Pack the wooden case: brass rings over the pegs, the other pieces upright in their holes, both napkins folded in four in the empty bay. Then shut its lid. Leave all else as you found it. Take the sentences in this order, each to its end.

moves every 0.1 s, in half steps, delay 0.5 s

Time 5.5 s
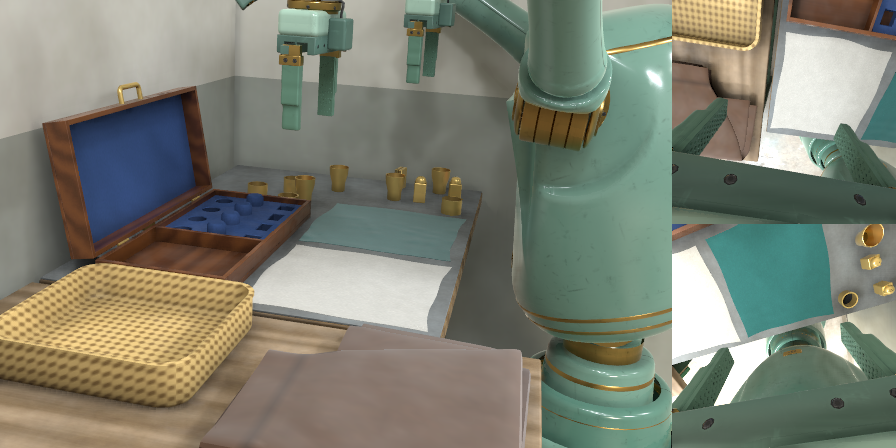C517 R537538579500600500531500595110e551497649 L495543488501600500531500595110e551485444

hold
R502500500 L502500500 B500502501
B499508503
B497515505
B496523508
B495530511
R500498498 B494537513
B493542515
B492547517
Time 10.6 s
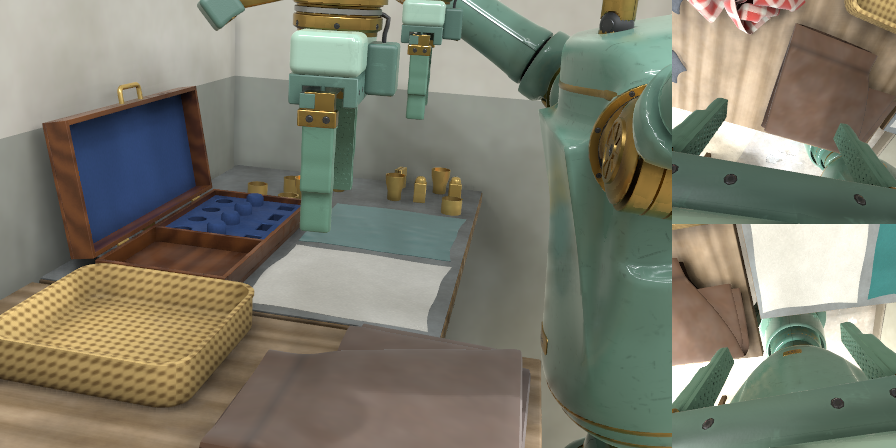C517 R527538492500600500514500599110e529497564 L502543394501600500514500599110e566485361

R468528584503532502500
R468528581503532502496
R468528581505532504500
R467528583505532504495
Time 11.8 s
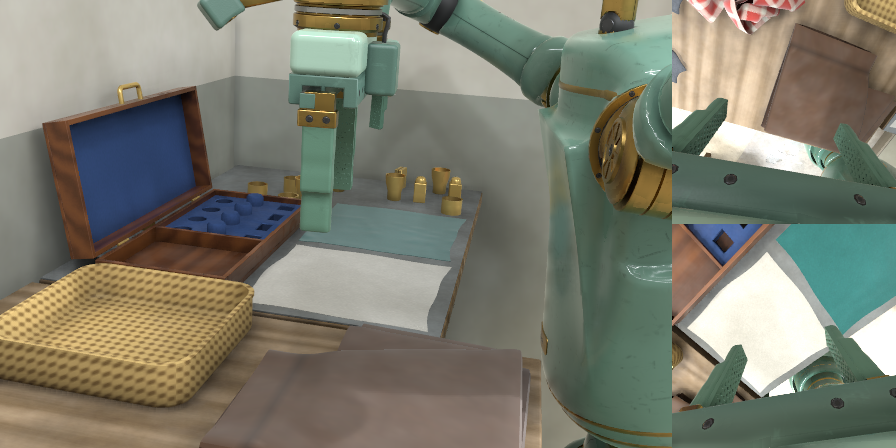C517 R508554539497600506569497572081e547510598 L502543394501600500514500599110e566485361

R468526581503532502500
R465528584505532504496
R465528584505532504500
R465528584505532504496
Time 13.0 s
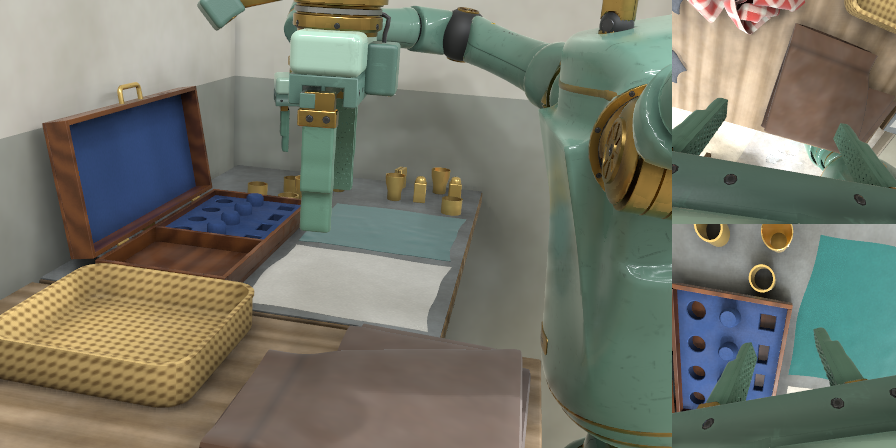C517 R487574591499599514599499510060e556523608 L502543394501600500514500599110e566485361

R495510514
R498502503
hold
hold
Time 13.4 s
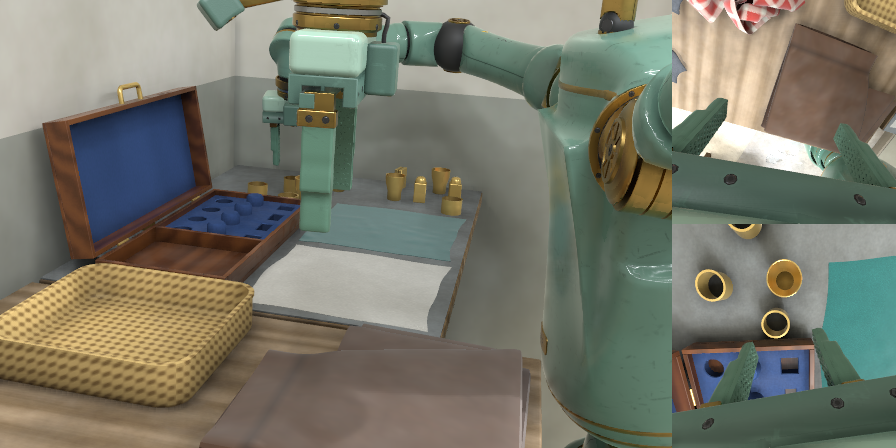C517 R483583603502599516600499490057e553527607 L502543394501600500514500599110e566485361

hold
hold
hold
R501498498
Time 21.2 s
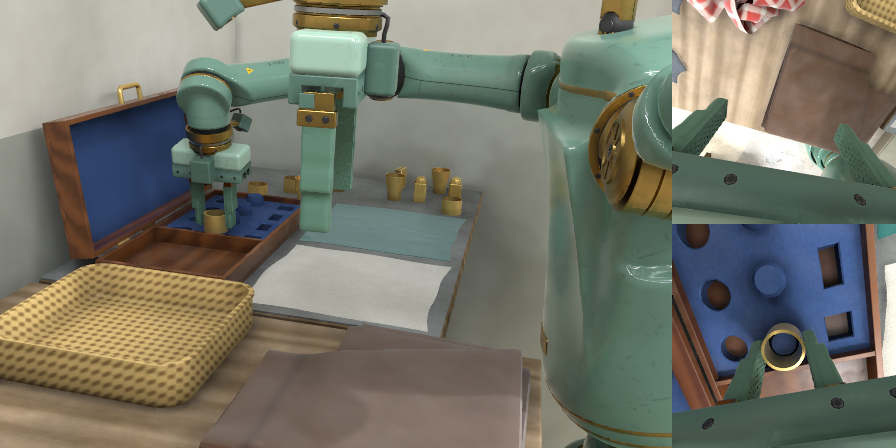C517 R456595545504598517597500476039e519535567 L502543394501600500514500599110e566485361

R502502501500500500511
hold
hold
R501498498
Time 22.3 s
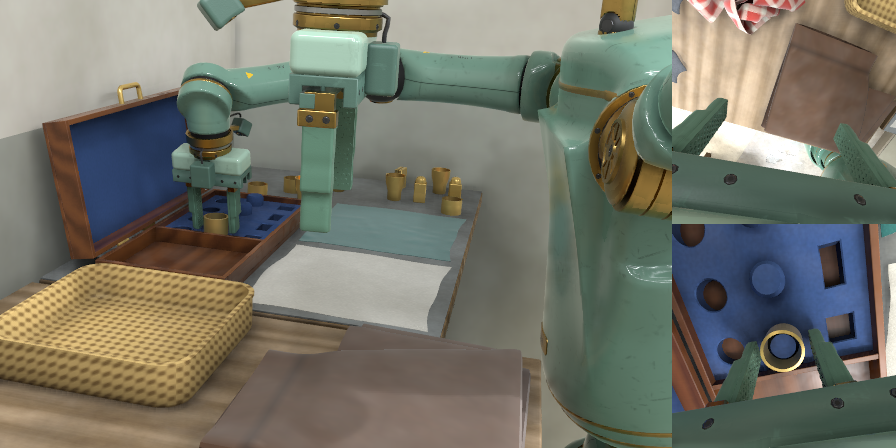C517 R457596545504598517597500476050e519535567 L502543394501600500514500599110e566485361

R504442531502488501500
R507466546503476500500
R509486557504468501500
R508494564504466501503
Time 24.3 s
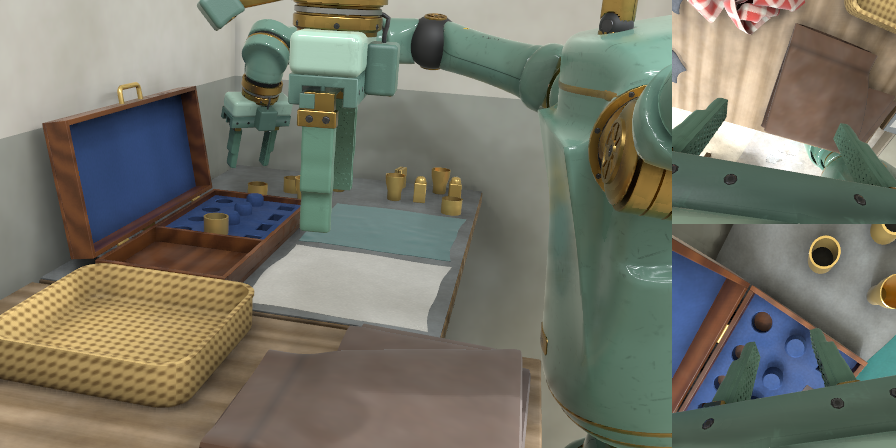C517 R463580596481595523581502558056e544524601 L502543394501600500514500599110e566485361

R501520554502482501500
R498530552
R495532539
R496524528
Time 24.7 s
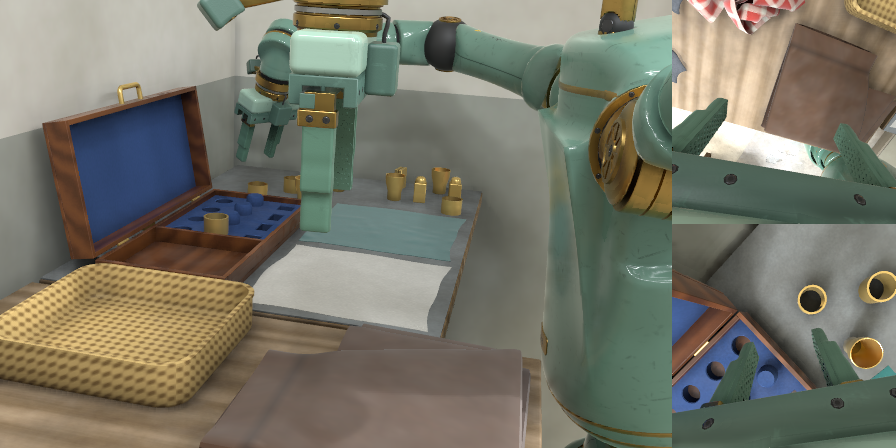C517 R465580609475594521565500576056e551525606 L502543394501600500514500599110e566485361

R497512513502500501500
hold
hold
hold
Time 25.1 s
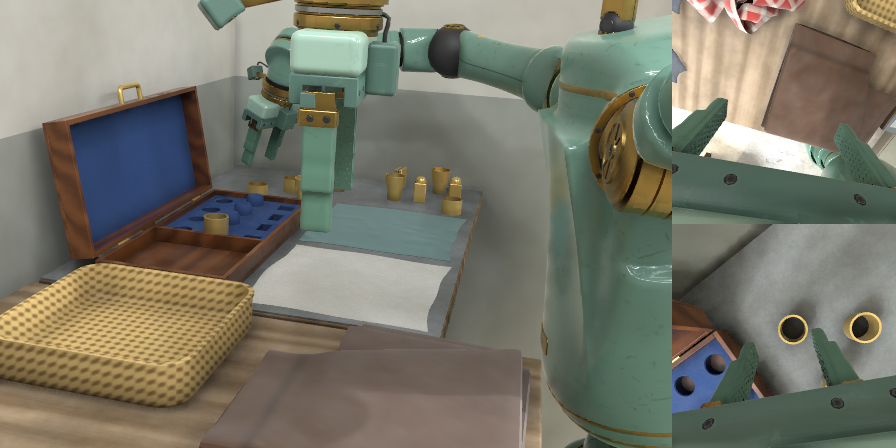C517 R465586620473594520559500581056e552529607 L502543394501600500514500599110e566485361

R503508500
R503520500500500500496
R500534500
R500542500
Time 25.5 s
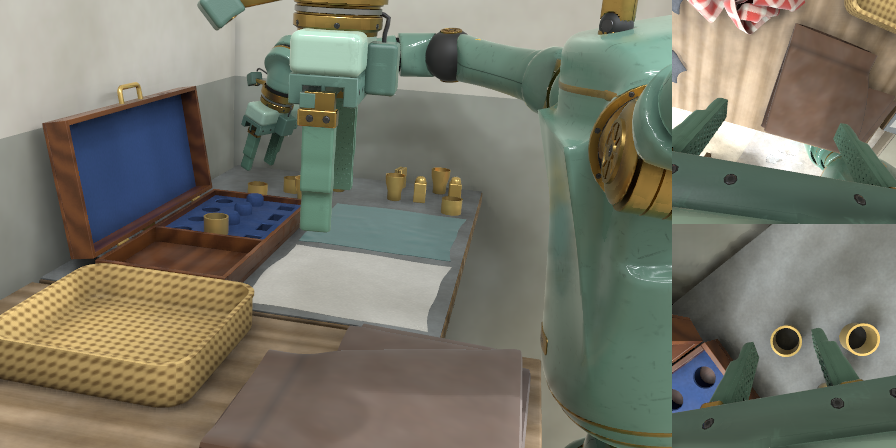C517 R464587621472594520559500581056e552530606 L502543394501600500514500599110e566485361

R500546500
R502540501
R502530501
R503520500
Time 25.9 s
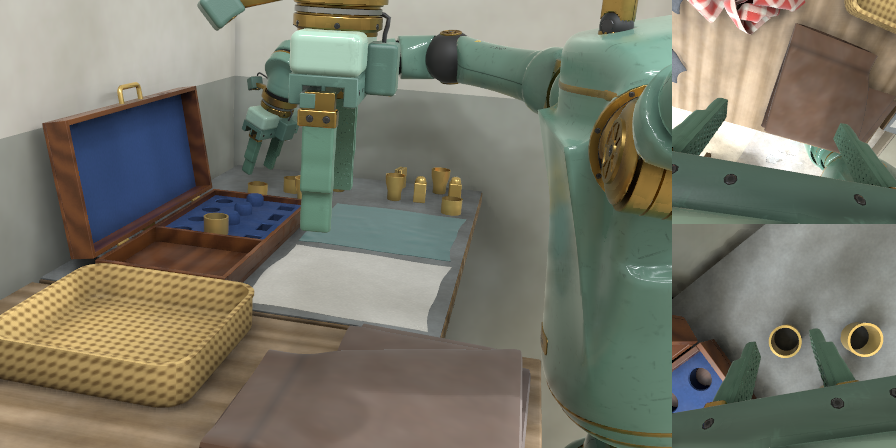C517 R464591621472594520559500581052e551531606 L502543394501600500514500599110e566485361

R501510498
hold
hold
hold
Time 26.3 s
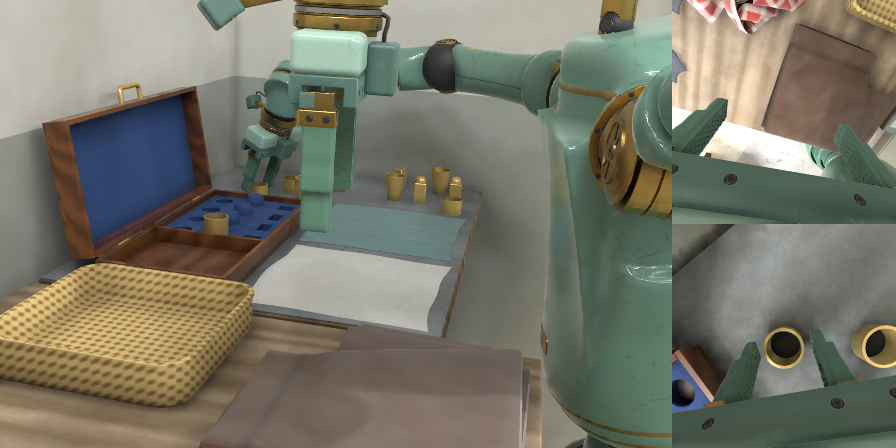C517 R464600621473594520559500581052e551535606 L502543394501600500514500599110e566485361

R502498501500500500495
hold
R500498500500500500495
hold
R500498500500500500495
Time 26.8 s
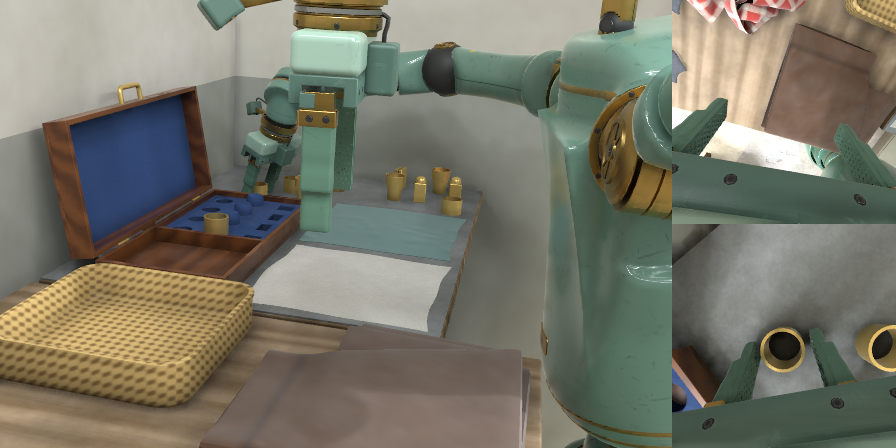C517 R464602621472594520559500581052e551536606 L502543394501600500514500599110e566485361

hold
R503498500500500500495
hold
hold
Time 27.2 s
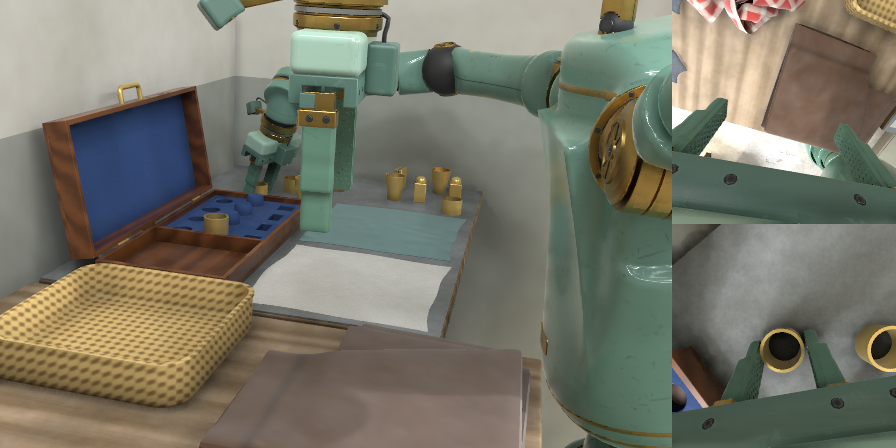C517 R464601621472594520559500581042e550536606 L502543394501600500514500599110e566485361

R500500500
hold
hold
R500482500
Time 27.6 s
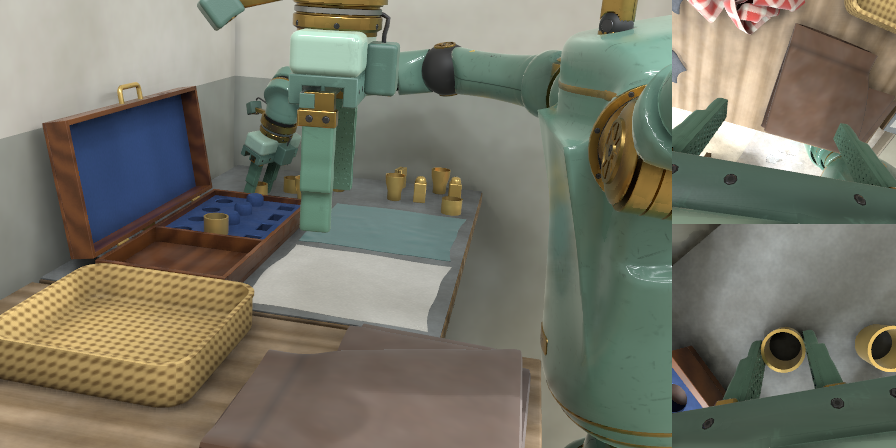C517 R464601621473594520559500581039e551536606 L502543394501600500514500599110e566485361

R500464500
R500440500
R502426494500502500500
R501428473500506500500
R497444448500510500500
R495468428500514500500
R496488416500518500500
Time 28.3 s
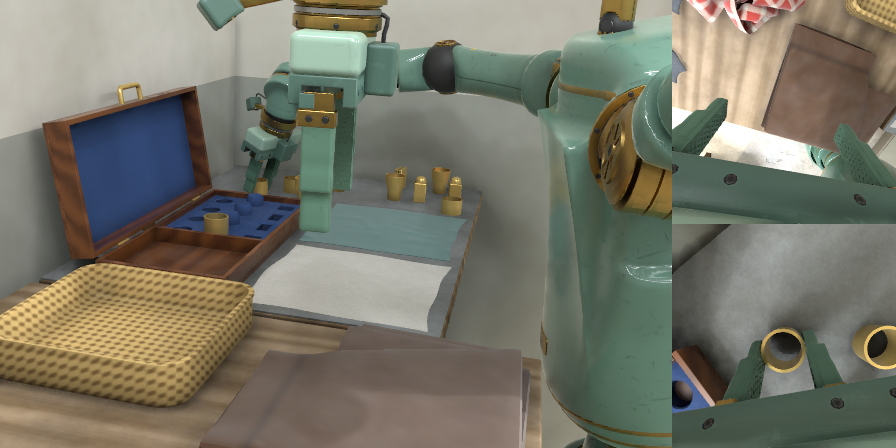C517 R464597621473594520559500581039e551533606 L502543394501600500514500599110e566485361

R497498412500518500500
R497498412500518500500
R497498412498516499500
R497500412498518499500
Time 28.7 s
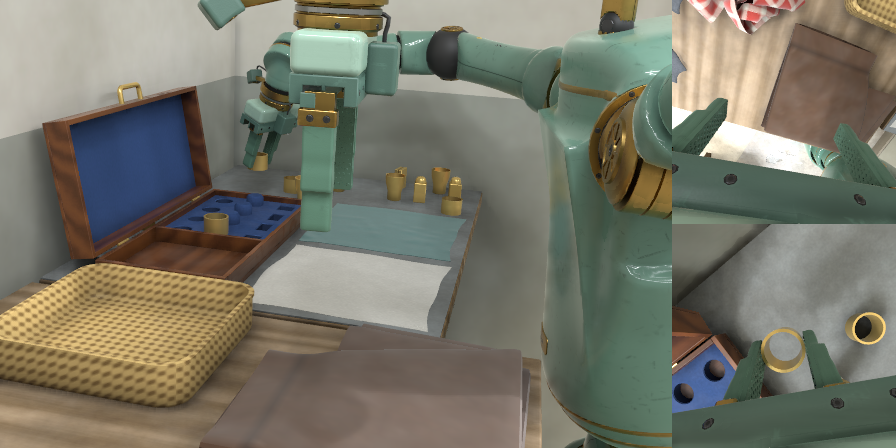C517 R464584614473594522563500578039e551527606 L502543394501600500514500599110e566485361

R498500410500518500500
R498498410500518500500
R497498412500518500500
R495502415500516500500
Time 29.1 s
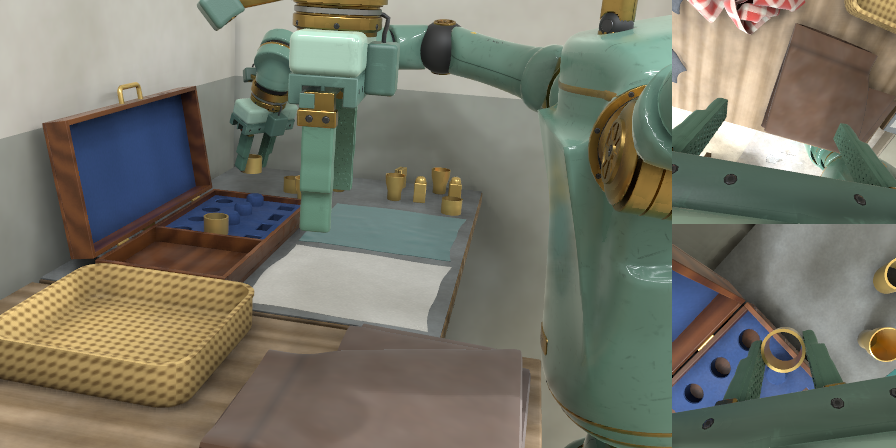C517 R463583596476594525573500569039e545526601 L502543394501600500514500599110e566485361

R493508424500512500500
R490512437
R490514454
R492512468
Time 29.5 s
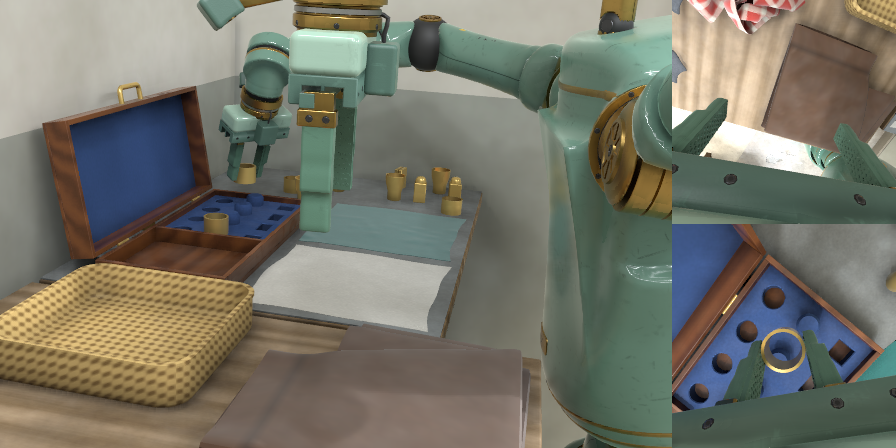C517 R462583578480594528581500559039e537524594 L502543394501600500514500599110e566485361

R498506483
R499502494
hold
hold
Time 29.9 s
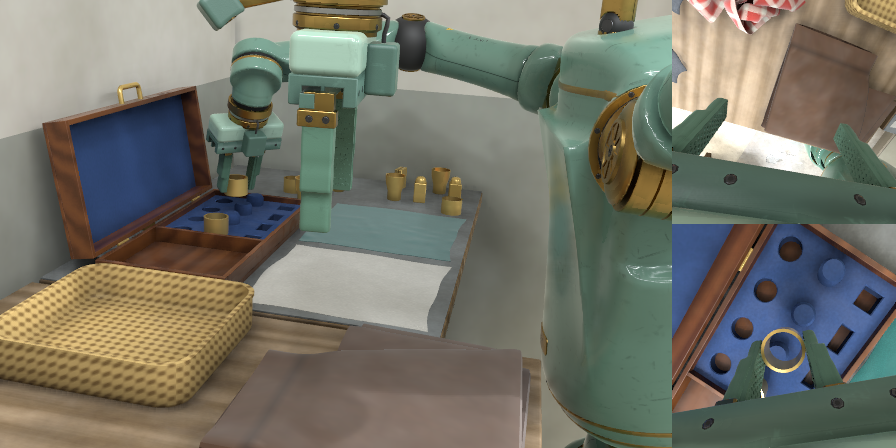C517 R460585563482594530585500553039e530525586 L502543394501600500514500599110e566485361

hold
R503502500
R503506500
R502508501e500514503
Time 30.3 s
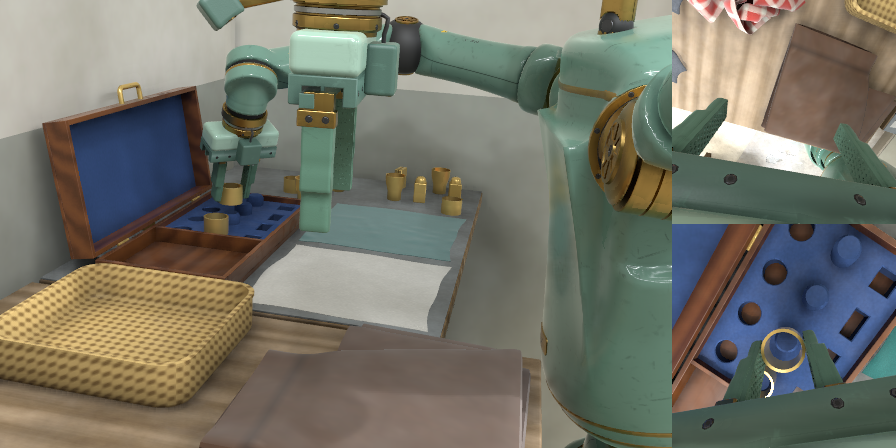C517 R460587560482594529585500553039e529525584 L502543394501600500514500599110e566485361

R502508501
R502508501
R503508500
R503508500
R501510498
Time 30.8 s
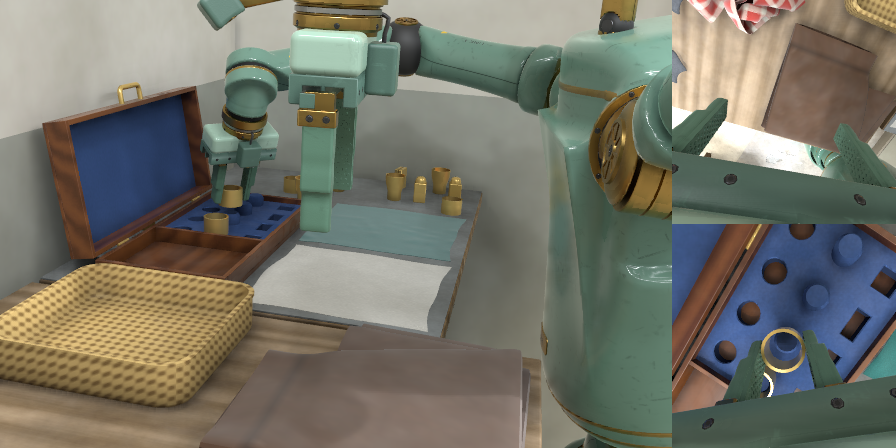C517 R460588560482594529585500553039e529527585 L502543394501600500514500599110e566485361

R500510500
R500508500
R502508501
R503508500
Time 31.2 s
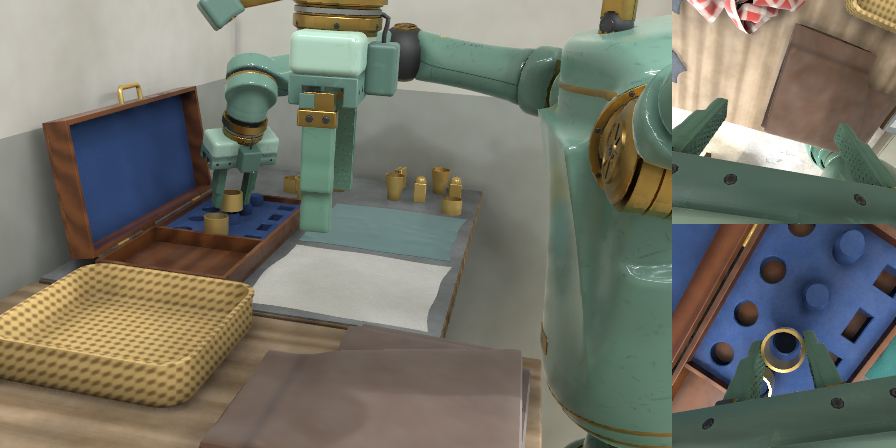C517 R460590560482594529585500553039e529528585 L502543394501600500514500599110e566485361

R503508500
R501508498
R500508500
R500508500
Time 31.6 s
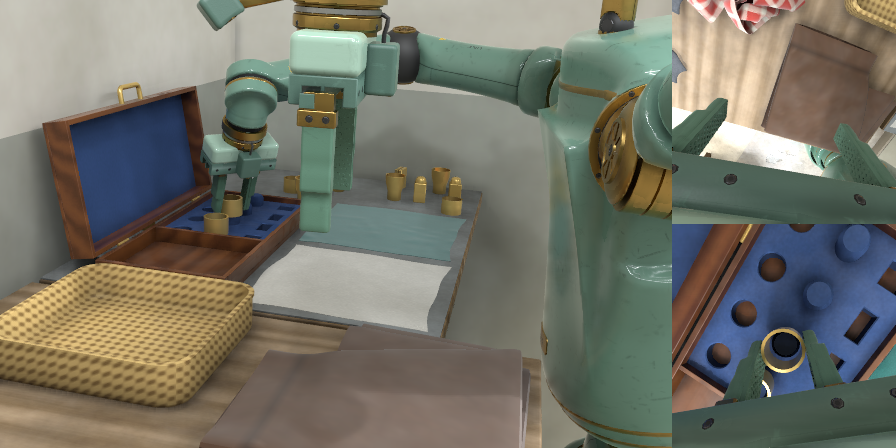C517 R460592560482594529585500553039e529529585 L502543394501600500514500599110e566485361

R501508498
R503508500
hold
R503502500
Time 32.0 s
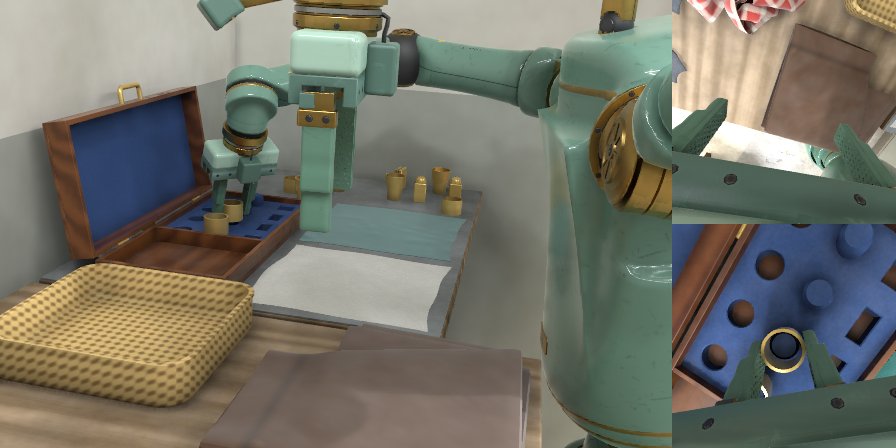C517 R460595560482594529585500553039e529530585 L502543394501600500514500599110e566485361

hold
hold
R500498500
hold
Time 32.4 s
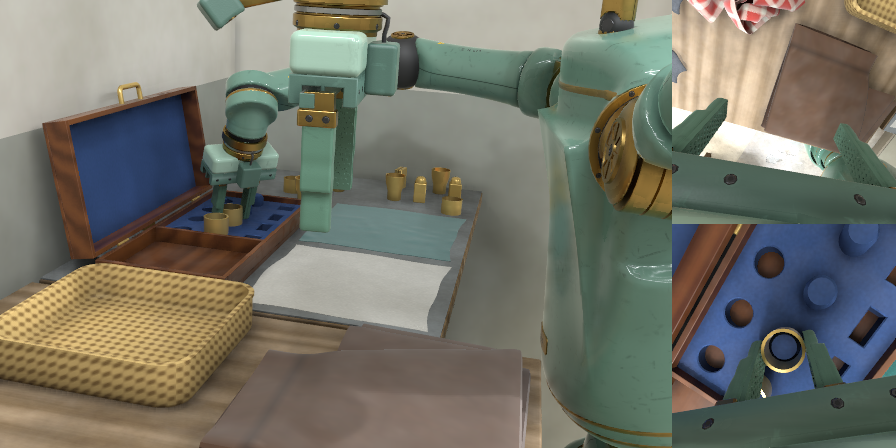C517 R460596560482594529585500553039e529531585 L502543394501600500514500599110e566485361

hold
hold
R502498501500500500510
R502500501500500500509
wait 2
R501498498
hold
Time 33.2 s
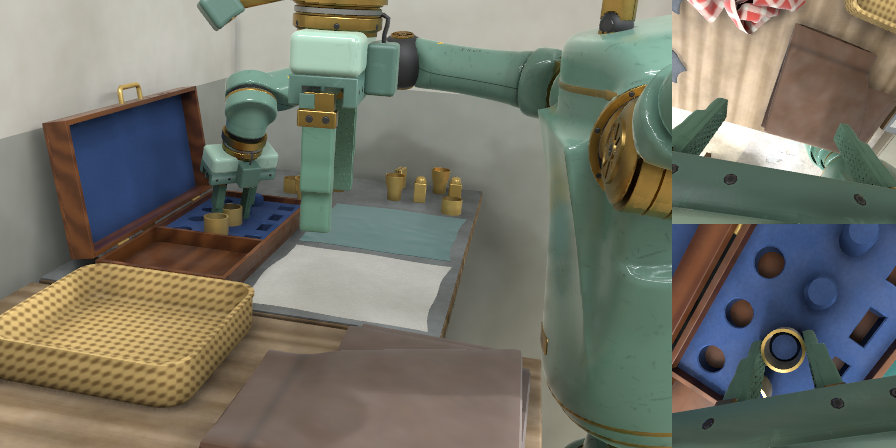C517 R460596560482594529585500553039e529531585 L502543394501600500514500599110e566485361

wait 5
R502498501
hold
hold
R502500501
hold
hold
R501486498
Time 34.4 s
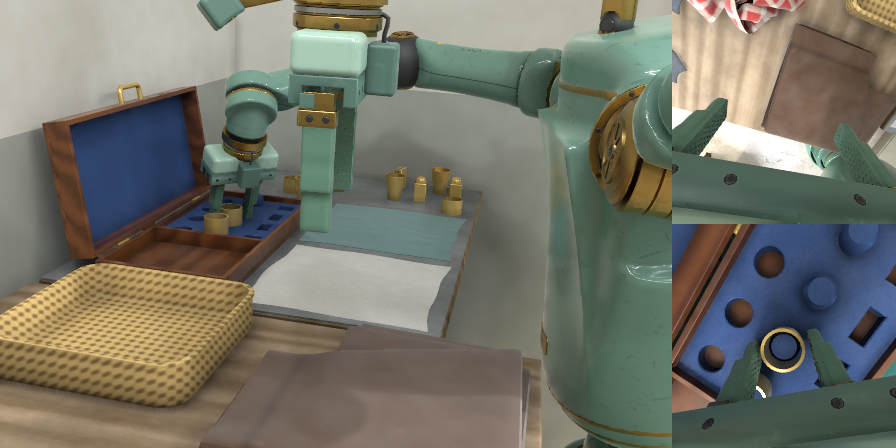C517 R460596560482594529585500553048e529531585 L502543394501600500514500599110e566485361

R501470498
R504446505
R505428516
R513436543500498500500
R521460571500496500503
R528484592498494499500
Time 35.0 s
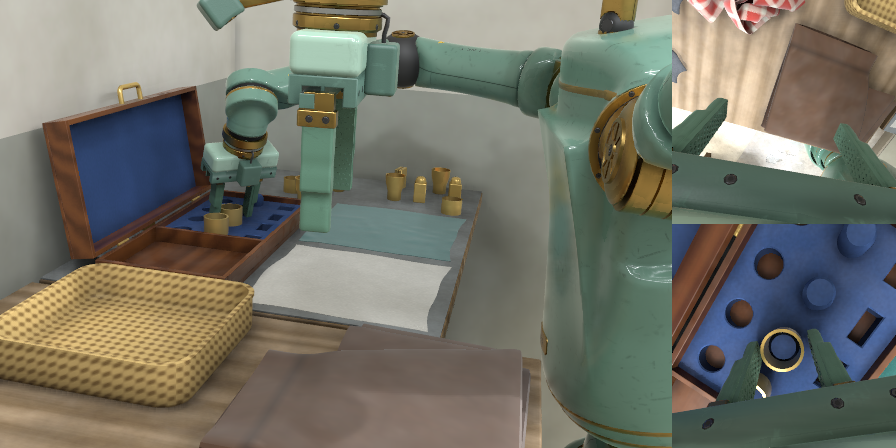C517 R460593560482594529585500553048e529530585 L502543394501600500514500599110e566485361

R530494596498494499500
R530496596500494500500
R528496595500494500500
R529496598500492500500
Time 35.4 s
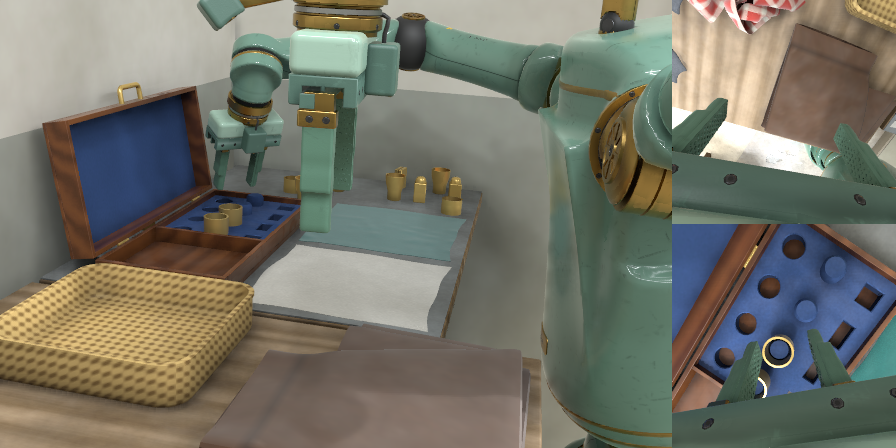C517 R462582569481594529584500554049e534523591 L502543394501600500514500599110e565485361

R530498599500492500500
R530496599500494500500
R530496596501494498503
R528496595503494500500
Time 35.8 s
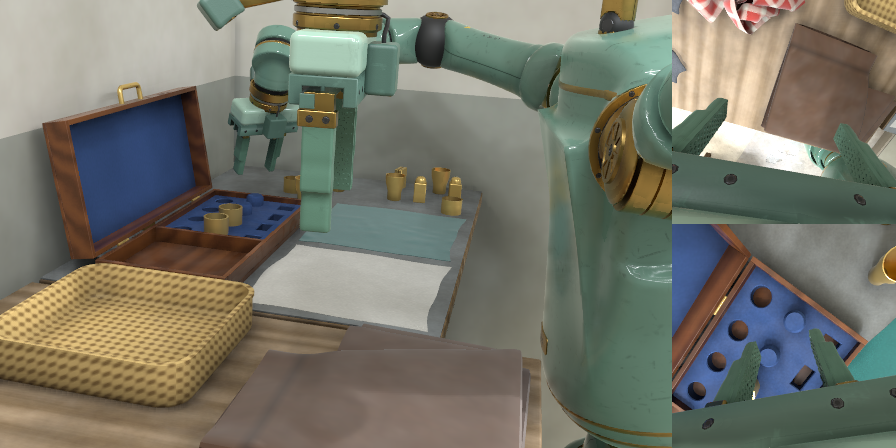C517 R468581588480594527581500558051e546523602 L502543394501600500514500599110e566485361

R530498596502494501500
R528504595500494500500
R526514591500494500500
R520538579
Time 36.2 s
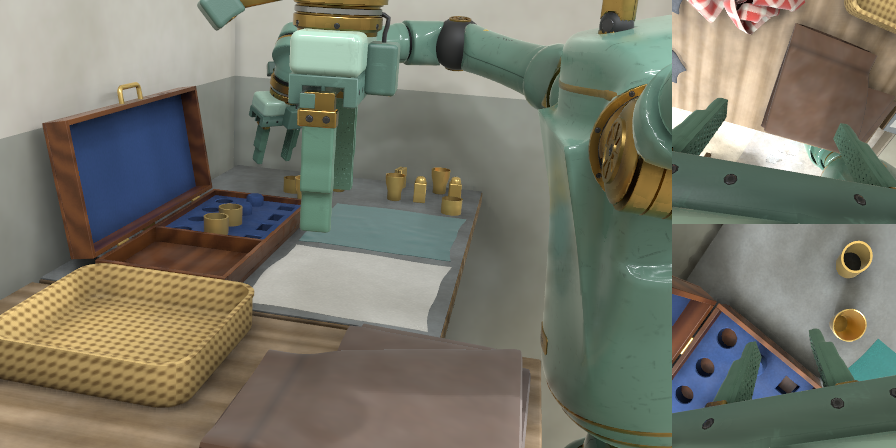C517 R474580609479594526578500563054e557525609 L502543394501600500514500599110e566485361

R514562564
R510576540
R504574518
R502560504
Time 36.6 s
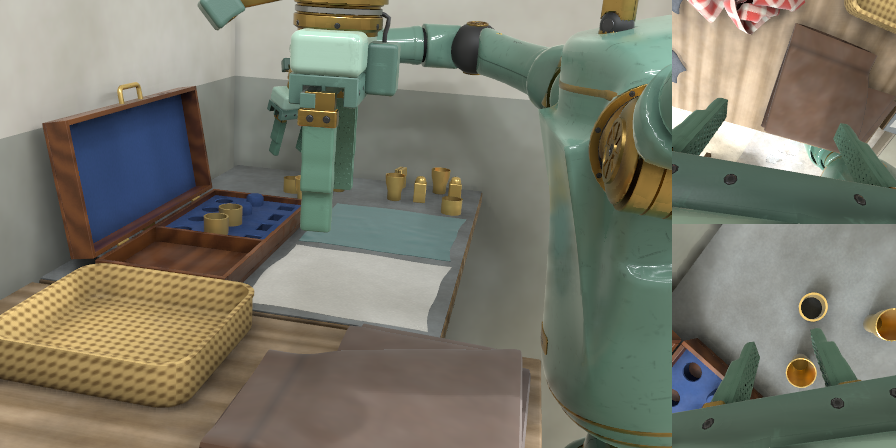C517 R480581628478594525575500566054e564527613 L502543394501600500514500599110e566485361

R500544500
R501526498
hold
hold
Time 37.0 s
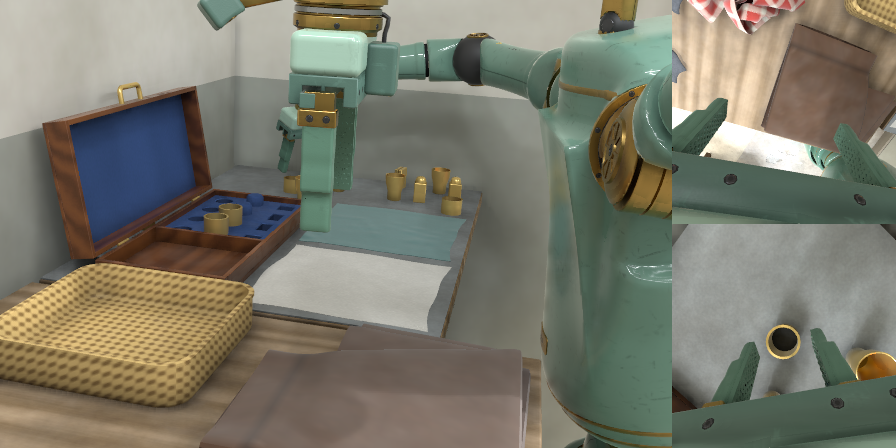C517 R482596638478594525575500567054e565533613 L502543394501600500514500599110e566485361

hold
R500500500500500500495
hold
hold
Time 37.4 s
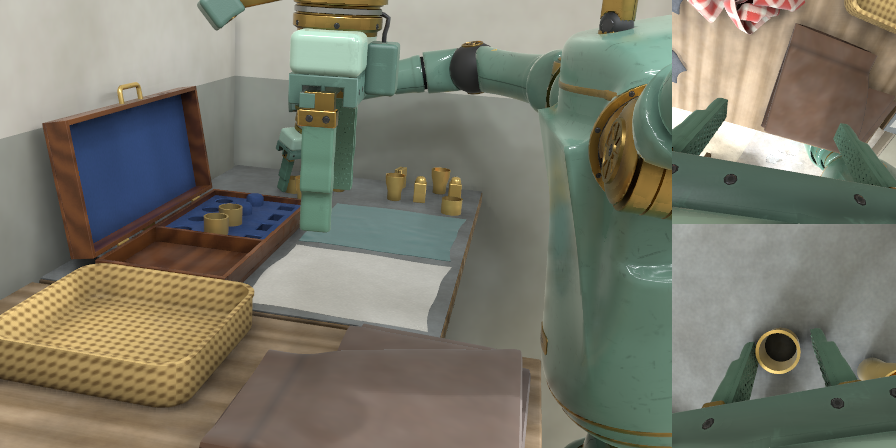C517 R482602638478594525575500566054e564535613 L502543394501600500514500599110e566485361

R501498498500500500495
hold
R502498501500500500495
hold
R502498501500500500495
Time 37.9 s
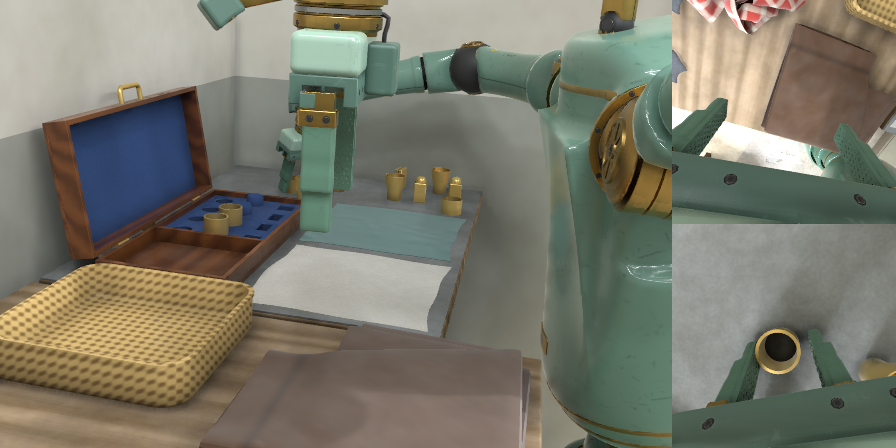C517 R481602638478594525575500566049e564535613 L502543394501600500514500599110e566485361

hold
hold
hold
R500498500500500500505
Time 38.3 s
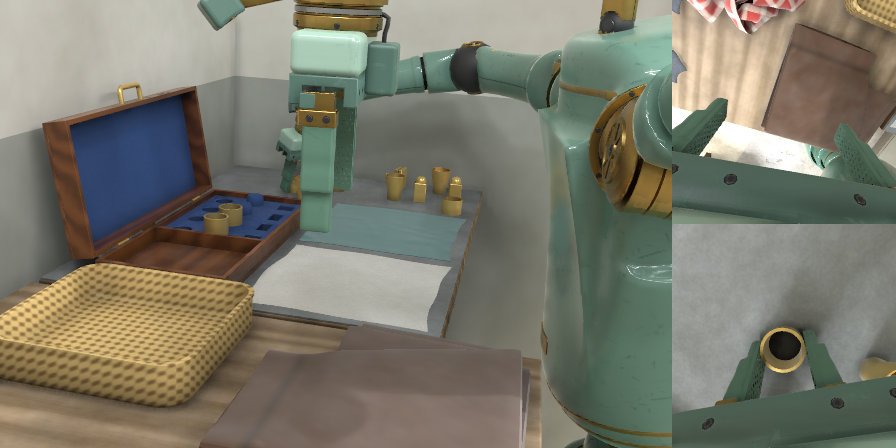C517 R482602638478594525575500567039e564535613 L502543394501600500514500599110e566485361

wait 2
R501482498
R501462498
R498436499
R496422495
R491426476502502501500
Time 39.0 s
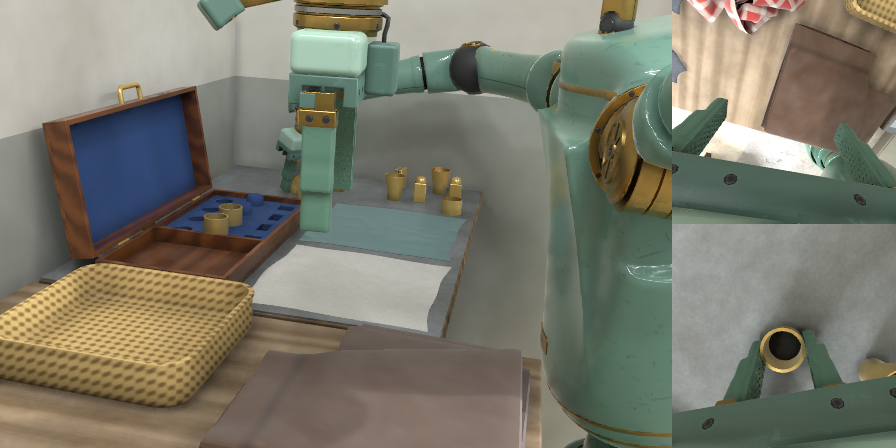C517 R481602638478594525575500567038e564535613 L502543394501600500514500599110e566485361

R487442452502504501500
R479466429500506500500
R476486413500506500500
R475500408500508500500
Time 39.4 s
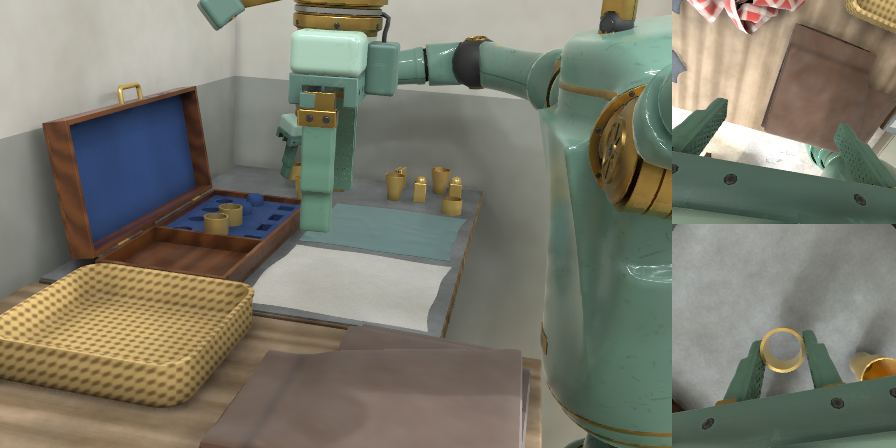C517 R481591637477594525575500567038e565531613 L502543394501600500514500599110e566485361

R475500408500508500500
R475500408498508499500
R477500409498508499500
R477502409500508500500
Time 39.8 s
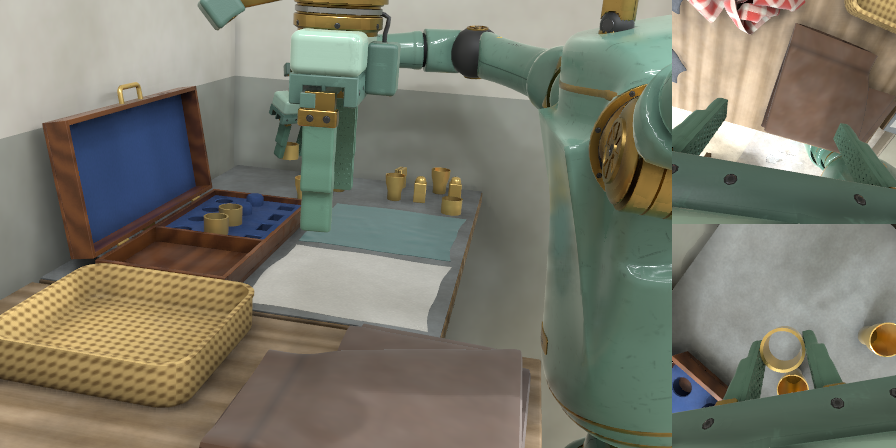C517 R477583624478594527577500564038e562528612 L502543394501600500514500599110e566485361

R477500409500508500500
R475500408500508500500
R475502411500506500500
R478510423500504500500
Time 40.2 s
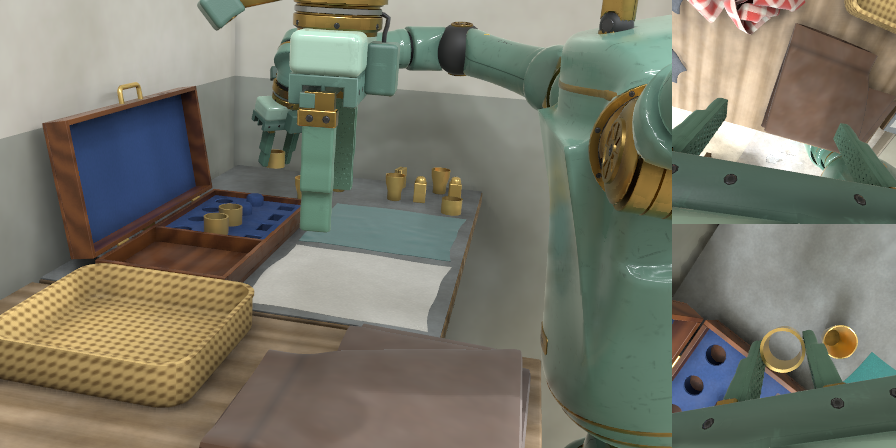C517 R472583605480594528581500559038e554527607 L502543394501600500514500599110e566485361

R483514437499502502500
R487516452
R491514466
R495508484
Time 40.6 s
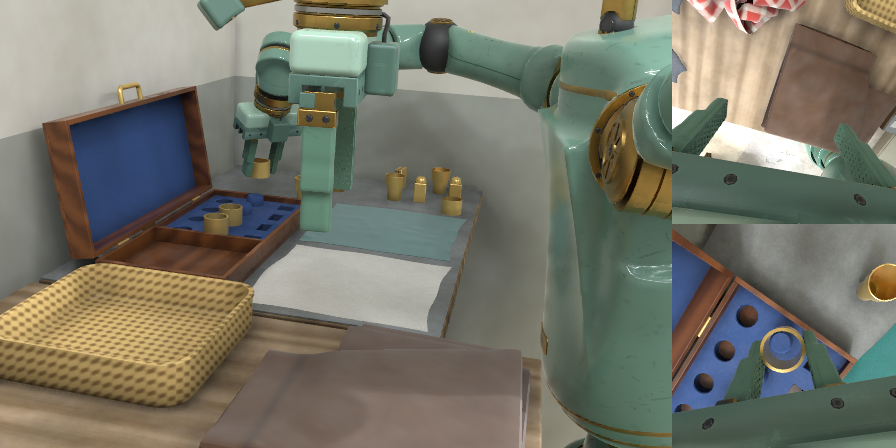C517 R467584586482594529584499554038e543526600 L502543394501600500514500599110e566485361

R499502494
hold
hold
hold
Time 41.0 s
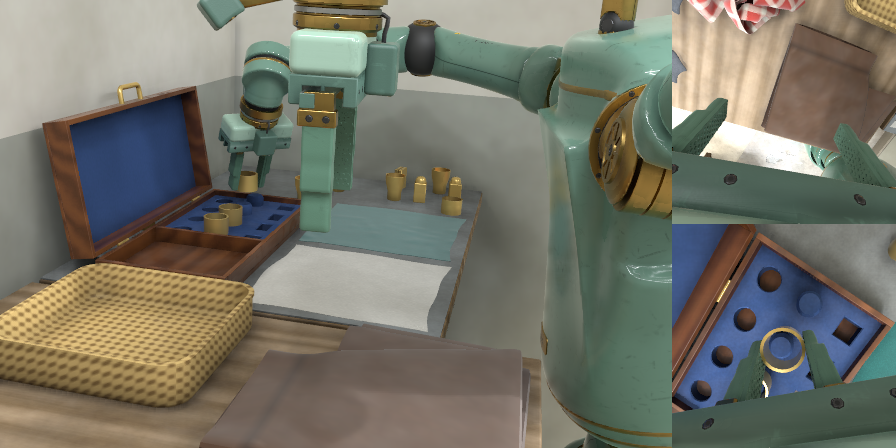C517 R464587576482594529585500553038e537527594 L502543394501600500514500599110e566485361

R500502500
R501506498
R501510498
R501510498
R502508501
R502508501
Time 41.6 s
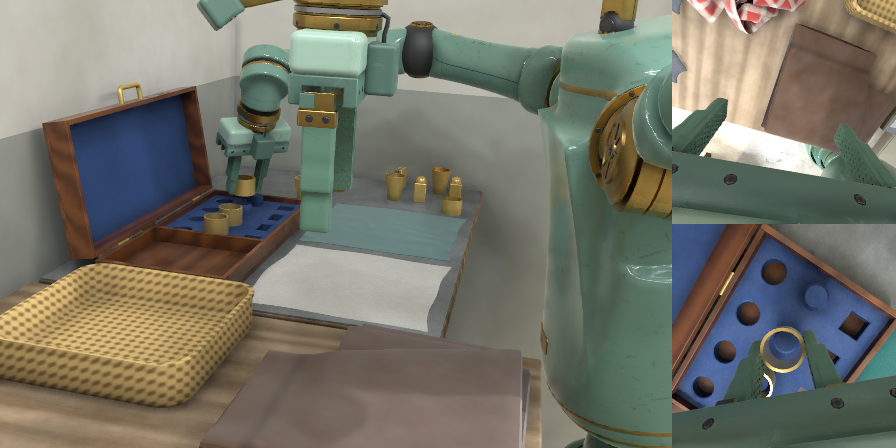C517 R463588575481594529585500553038e537527594 L502543394501600500514500599110e566485361

R502508501
R501508498
R501508498
R500508500
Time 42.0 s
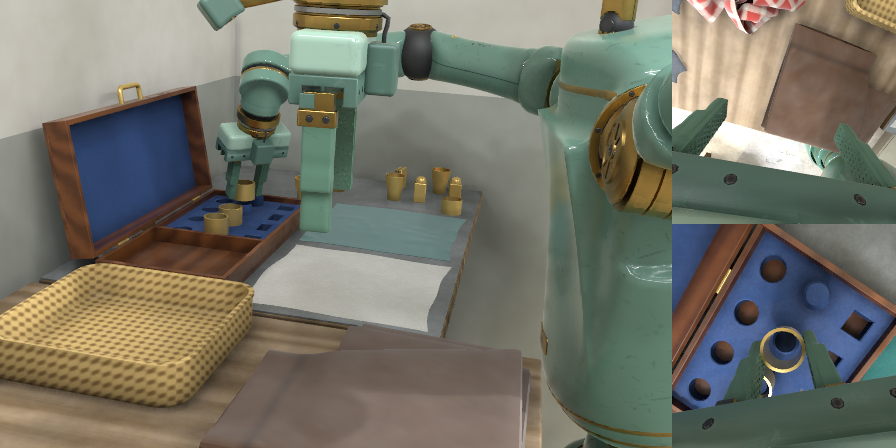C517 R463590575481594529585500553038e536528594 L502543394501600500514500599110e566485361

R502508501
R502508501
R500508500
R501508498
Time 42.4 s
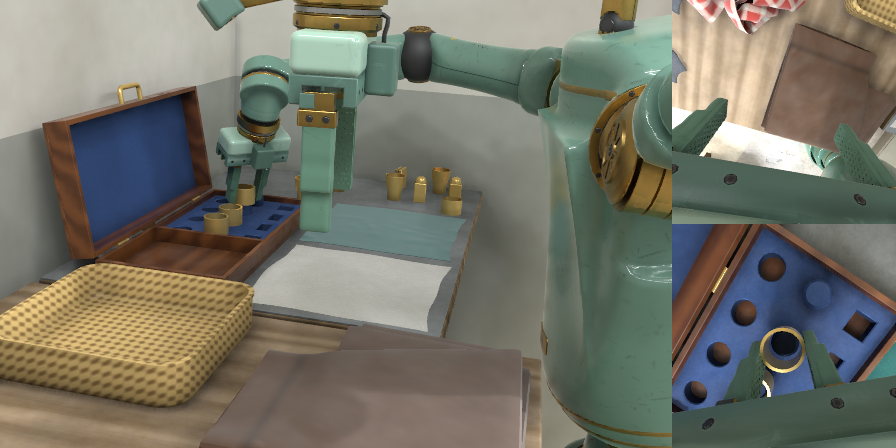C517 R463592575481594529585500553038e536529594 L502543394501600500514500599110e566485361

R501508498
R502508501
R502508501
R502508501
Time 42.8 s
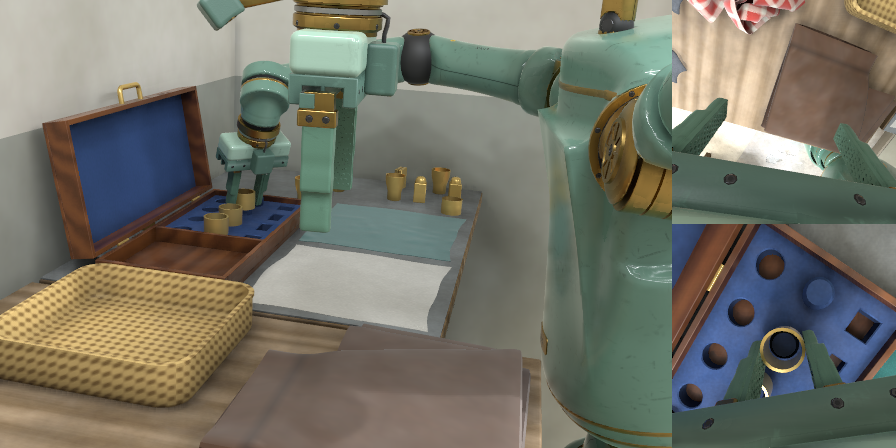C517 R463594575481594529585500553038e536531594 L502543394501600500514500599110e566485361

hold
R501502498
hold
hold
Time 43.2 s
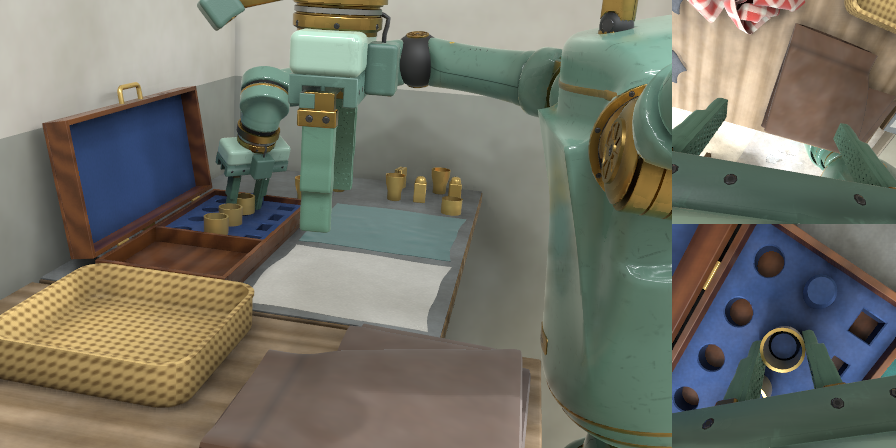C517 R463596575481594529585500553038e536532594 L502543394501600500514500599110e566485361

R500498500
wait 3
R502500501500500500510
hold
hold
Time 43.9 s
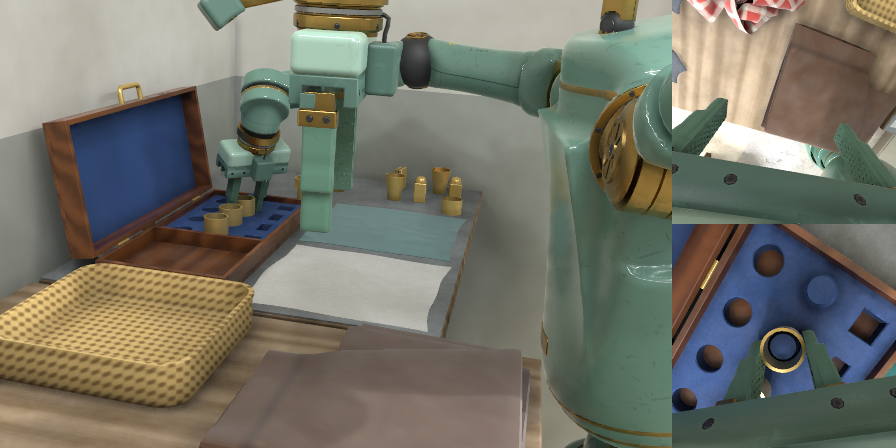C517 R463597575481594529585500553038e536532594 L502543394501600500514500599110e565485361

hold
R501482498
R503462500
R509440502
R520428507500502500500
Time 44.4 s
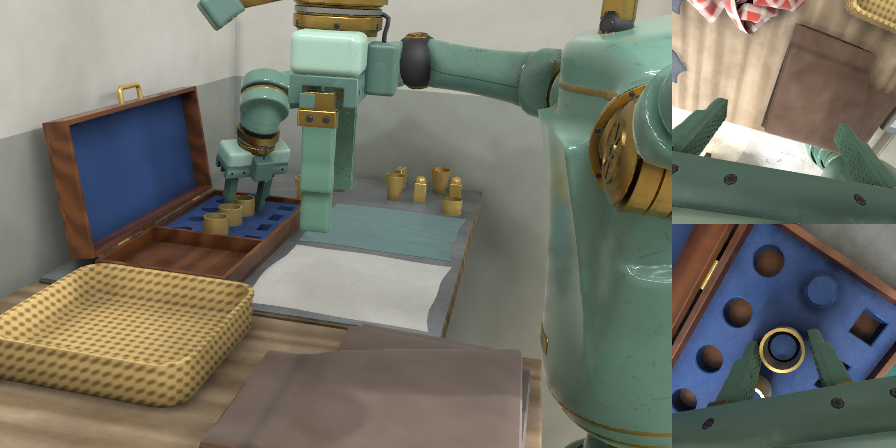C517 R463597575482594529585500553048e536532594 L502543394501600500514500599110e566485361

R547442518497508498500
R575468530495512496500
R592490535494514498500
R595496537494514498503
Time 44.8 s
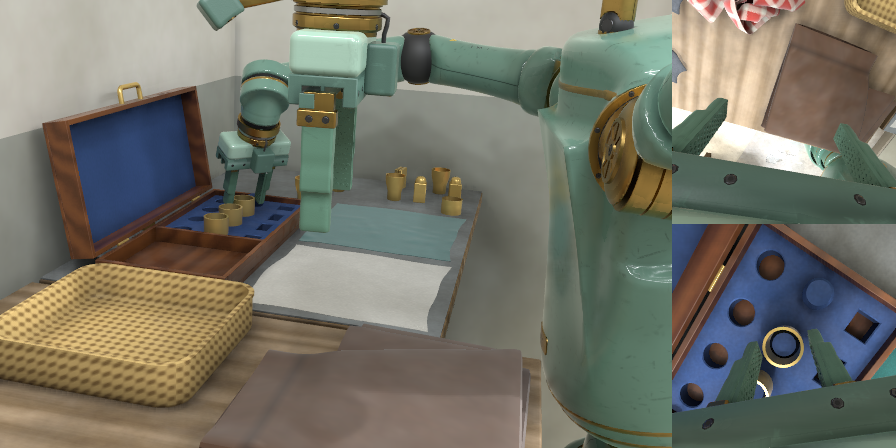C517 R464590575481594529585500553048e537528594 L502543394501600500514500599110e566485361

R595500537495514496500
R595500537495514496500
R593500536495514496500
R593500536495514496500
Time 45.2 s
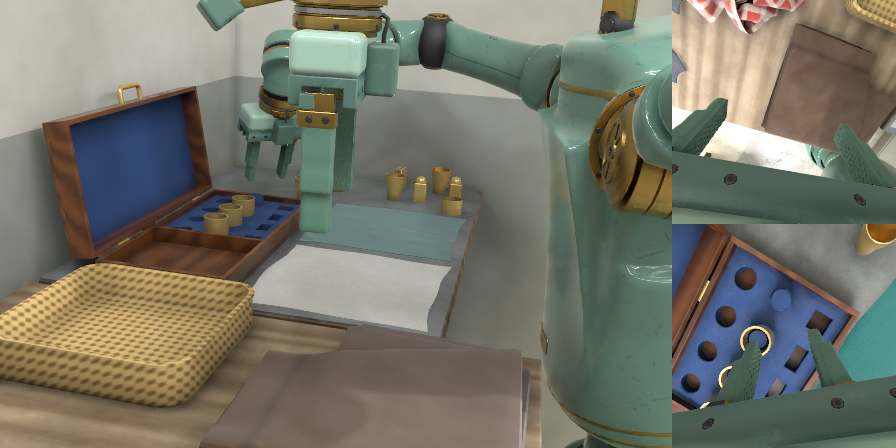C517 R477582580484595528588501547048e548524603 L502543394501600500514500599110e565485361

R593500536495514496500
R593500536495514496503
R595500537495514496500
R595500537495514496500
